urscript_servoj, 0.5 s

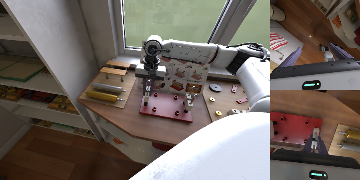R joints 82 60 -81 107 -94 93 88, 443 -294 948, 0 0 -100, 67 75 0, 21. L joints 139 72 -124 119 108 -95 51, 360 340 1063, 0 0 -100, 13 -99 0, 128. Torso joints 390. Head -30 45. Camera 141 -41 1362, 61 -35 -71, -50 -87 0
servoj([1.4264, 1.0394, -1.4155, 1.8610, -1.6325, 1.6197, 1.5436]) # right
rq_move(212) # right
servoj([2.4231, 1.2638, -2.1632, 2.0840, 1.8877, -1.6577, 0.8900]) # left
rq_move(0) # left
set_torso([0.390])
set_head([-0.5218, 0.7855])

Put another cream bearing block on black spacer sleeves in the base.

servoj([1.3999, 1.0403, -1.4257, 1.8607, -1.6549, 1.5896, 1.5424]) # right
rq_move(143) # right
set_head([-0.5196, 0.7852])
